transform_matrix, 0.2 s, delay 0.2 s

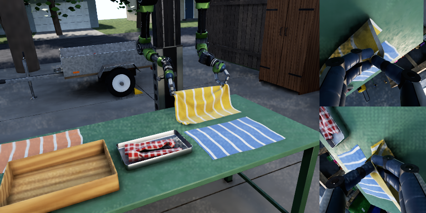R 491 -243 164, 57 -9 -82, -72 41 -55, 0, tips 0 -5 142, 12 6 144, -12 8 145. L 495 142 166, 60 0 -80, 61 65 45, 0, tips 0 6 142, 12 -7 145, -12 -7 145. Base. Camera 1778 -847 673, -86 34 -39, 39 92 -5
right matrix: -0.388 -0.723 0.572 0.491 -0.906 0.414 -0.091 -0.243 -0.171 -0.553 -0.815 0.164; gripper: 0.000; thumb: 0.000 -0.005 0.142; index: 0.012 0.006 0.144; middle: -0.012 0.008 0.145
left matrix: -0.520 0.607 0.602 0.495 0.758 0.653 -0.004 0.142 -0.395 0.454 -0.799 0.166; gripper: 0.000; thumb: 0.000 0.006 0.142; index: 0.012 -0.007 0.145; middle: -0.012 -0.007 0.145
base: 0.000 0.000 0.000

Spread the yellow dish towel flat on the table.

right matrix: -0.404 -0.711 0.576 0.443 -0.900 0.423 -0.108 -0.242 -0.167 -0.561 -0.811 0.117; gripper: 0.001; thumb: 0.000 0.001 0.139; index: 0.012 0.001 0.143; middle: -0.012 0.001 0.142
left matrix: -0.514 0.600 0.613 0.446 0.759 0.651 -0.002 0.143 -0.400 0.464 -0.790 0.118; thumb: 0.000 -0.001 0.139; index: 0.012 -0.001 0.142; middle: -0.012 -0.001 0.142
